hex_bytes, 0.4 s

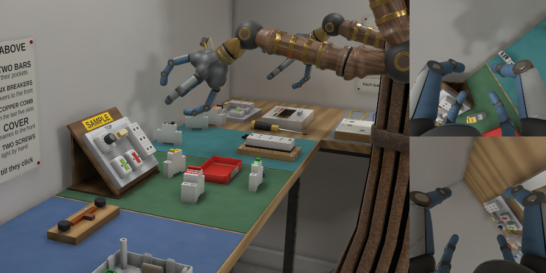R 305 339 2160, -56 64 53, -50 25 -83, 160, tips 0 -90 179, 90 0 179, 0 90 179, -89 0 179. L -73 343 1605, -71 67 23, 30 -1 95, 88, tips 0 54 179, 54 0 179, 0 -54 179, -54 0 179. Camera 526, 1 28 96, 100 -3 0

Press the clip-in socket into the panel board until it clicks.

8207DD7BF8008008002D28008008008008008008008008008008008008008018008008008008CE800800800800800800800800800800800800
